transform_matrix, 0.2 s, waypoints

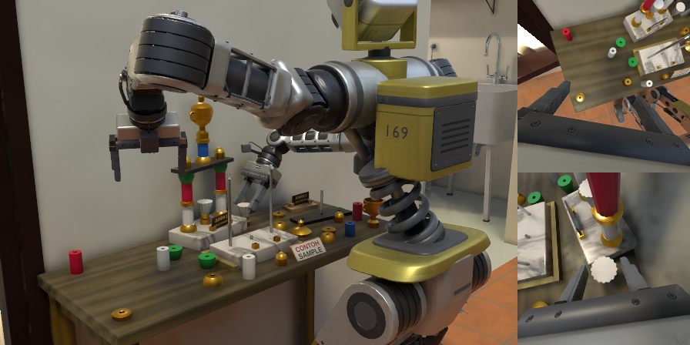R 558 -102 66, 1 64 -77, 100 -2 0, 56. L 317 341 276, 37 -20 -91, -48 -88 0, 110. Base. Camera -617 893 532, 72 -65 -24, -67 -74 -1
right matrix: 0.014 1.000 0.013 0.558 0.769 -0.019 0.639 -0.102 0.640 0.001 -0.769 0.066; gripper: 0.056
left matrix: 0.793 -0.482 0.372 0.317 -0.437 -0.876 -0.204 0.341 0.424 -0.001 -0.906 0.276; gripper: 0.110
base: 0.000 0.000 0.000

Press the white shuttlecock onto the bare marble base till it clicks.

right matrix: 0.014 1.000 0.014 0.558 0.769 -0.020 0.639 -0.102 0.639 0.002 -0.769 0.040
